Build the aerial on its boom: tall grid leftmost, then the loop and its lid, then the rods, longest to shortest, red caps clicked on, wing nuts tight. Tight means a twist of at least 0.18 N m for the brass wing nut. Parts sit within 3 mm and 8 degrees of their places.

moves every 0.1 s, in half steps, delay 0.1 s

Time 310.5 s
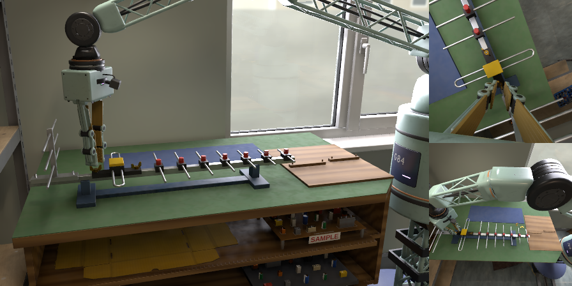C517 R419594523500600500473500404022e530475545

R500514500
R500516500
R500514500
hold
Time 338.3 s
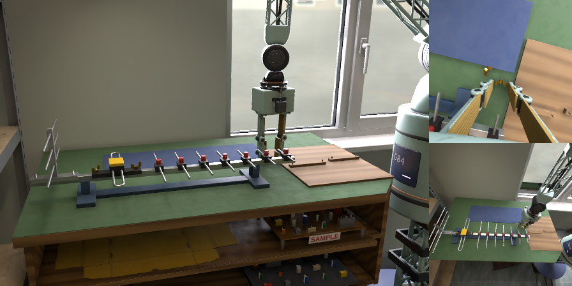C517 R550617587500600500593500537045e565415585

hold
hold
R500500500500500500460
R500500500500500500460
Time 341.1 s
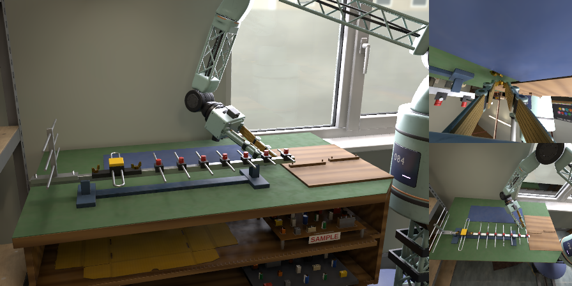C517 R547617589569546445562500578031e536471620

hold
hold
R500500500500500500510
hold
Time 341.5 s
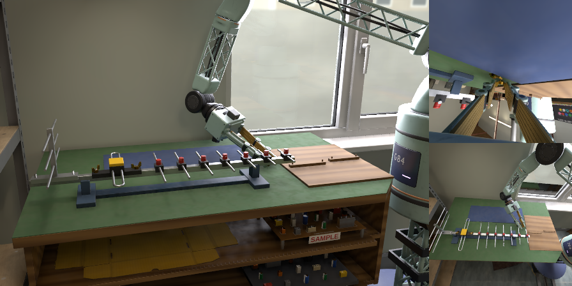C517 R547618589569547445562500578031e536471620

hold
hold
hold
hold
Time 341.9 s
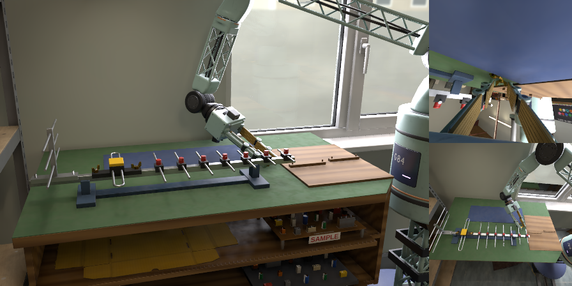C517 R547618589569547445562500578041e536471620

R500494500
R500482500
R499458498
R497430497501498502500
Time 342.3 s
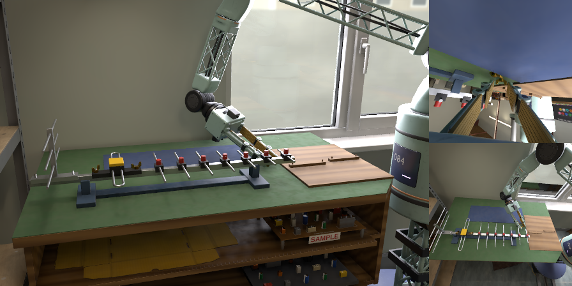C517 R547617589569547445562500578041e537470620

R490414493500498504500
R482414489500496509500
R469432481499496512500
R457458474500494513500
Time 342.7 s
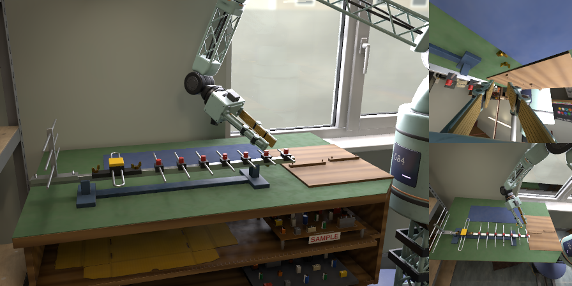C517 R545600587568550446561502579041e542455616

R445482466499490518500
R430490457501488526500
R416490446501484535500
R401490438503482540500
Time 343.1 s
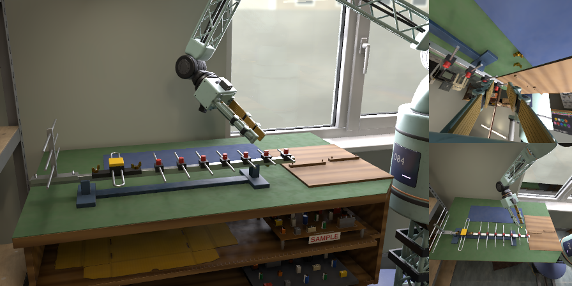C517 R533594581563560451555510583041e545446607

R392492433505480544500
R389492432506478546500
R388494433508476545500
R387496431509474544500
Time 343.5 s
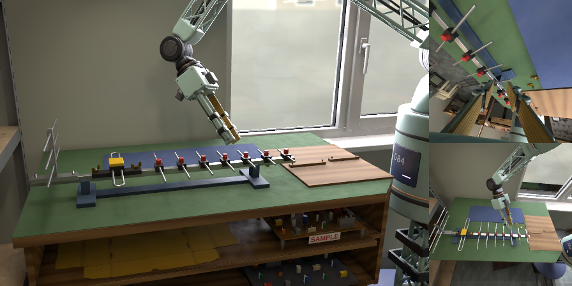C517 R512592567550578462536521591041e547438590

R387496431508474542500
R389496430510474541500
R387500431512472541500
R389500430515470542500
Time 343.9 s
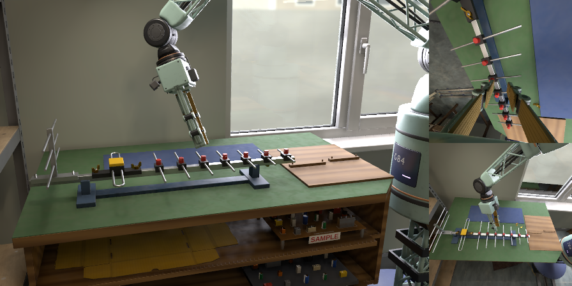C517 R488591553533591476511521597041e548435574

R393502435516470539500
R402502440516472535500
R415504449514478531500
R432502458512482525500
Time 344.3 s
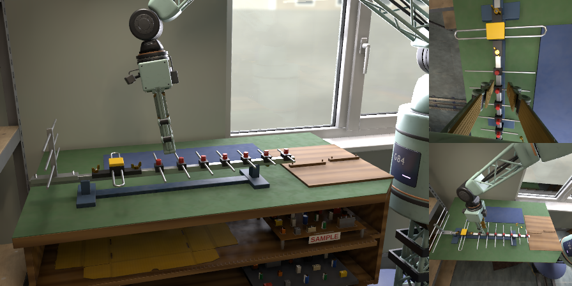C517 R466591540514599492485510598041e548437558

R452502472509486520500
R467502482505492515500
R482502490502496510500
R492500497
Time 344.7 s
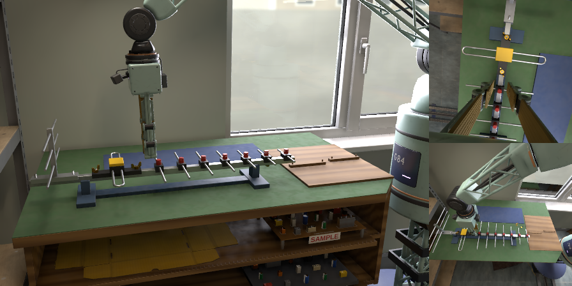C517 R455591533502600500474501597041e548438550

hold
hold
R499514498500500500493
R497528499500500500500
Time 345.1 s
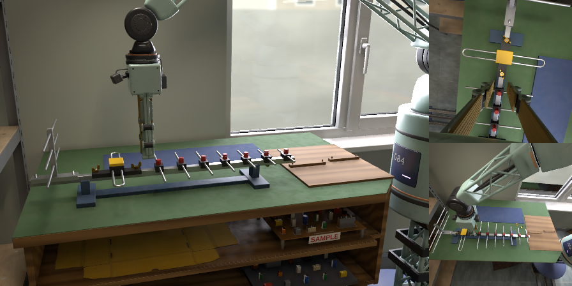C517 R454591533500600500474500596041e548438550

R497542499
R500544500
R500546500
R500544500
